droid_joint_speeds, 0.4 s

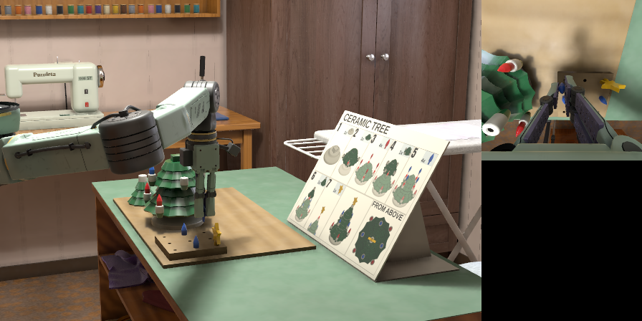R joints 61 100 -81 114 -77 93 59, 666 -24 80, 0 0 -100, -9 -100 0, 10. Torso joints 587. Base. Camera 61 -1482 535, 42 88 -22, 90 -43 0

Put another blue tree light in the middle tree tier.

[-0.40, 0.20, 0.19, -0.34, 0.22, 0.19, -0.29, 1.00, 0.000, 0.000, 0.000, 0.000]
